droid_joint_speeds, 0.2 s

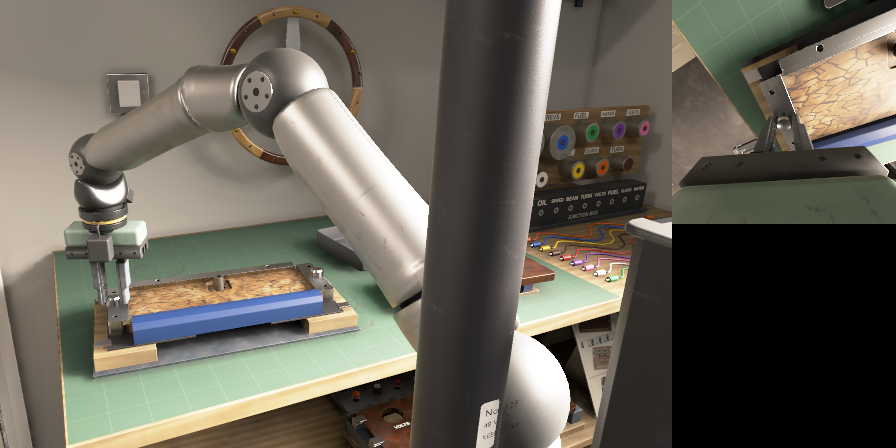R joints -20 44 12 72 -9 65 55, 602 288 922, 0 0 -100, -37 -93 0, 22. Torso joints 467. Base. Camera -284 346 1333, 84 -43 -32, -45 -89 2

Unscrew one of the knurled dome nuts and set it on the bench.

[0.33, 0.07, 0.58, -0.01, -0.43, 0.07, -1.98, 1.00, -0.001, 0.000, 0.000, 0.00]
